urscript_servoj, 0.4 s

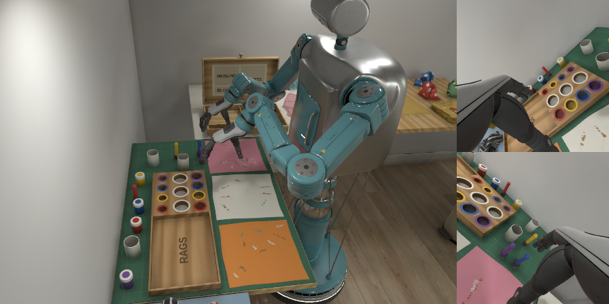R joints 17 31 -26 129 13 -92 38, 427 -202 915, 0 0 -100, 100 0 0, 96, tips 15 -12 123, 21 106 124, 4 106 125. L joints 69 38 -70 127 38 -97 76, 451 125 1006, 0 0 -100, -100 0 0, 96, tips 15 12 123, 21 -106 124, 4 -106 125. Torso joints 345. Base. Camera 611 1032 1696, -15 -79 -59, -99 16 4
servoj([0.3009, 0.5380, -0.4553, 2.2577, 0.2299, -1.6083, 0.6654]) # right
rq_move(0) # right
set_thumb([0.015, -0.012, 0.123]) # right
set_index([0.021, 0.106, 0.124]) # right
set_middle([0.004, 0.106, 0.125]) # right
servoj([1.2052, 0.6705, -1.2244, 2.2162, 0.6596, -1.6964, 1.3262]) # left
rq_move(0) # left
set_thumb([0.015, 0.012, 0.123]) # left
set_index([0.021, -0.106, 0.124]) # left
set_middle([0.004, -0.106, 0.125]) # left
set_torso([0.345])
set_base([0.000, 0.000, 0.0000])

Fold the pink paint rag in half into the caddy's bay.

servoj([0.2508, 0.5715, -0.4315, 2.2746, 0.2374, -1.5711, 0.6665]) # right
rq_move(43) # right
set_thumb([0.015, -0.001, 0.124]) # right
set_index([0.021, 0.093, 0.126]) # right
set_middle([0.004, 0.093, 0.125]) # right
servoj([1.1823, 0.6107, -1.2590, 2.2126, 0.6070, -1.7245, 1.3679]) # left
rq_move(43) # left
set_thumb([0.015, 0.001, 0.124]) # left
set_index([0.021, -0.093, 0.126]) # left
set_middle([0.004, -0.093, 0.125]) # left
set_base([0.000, 0.000, 0.0001])
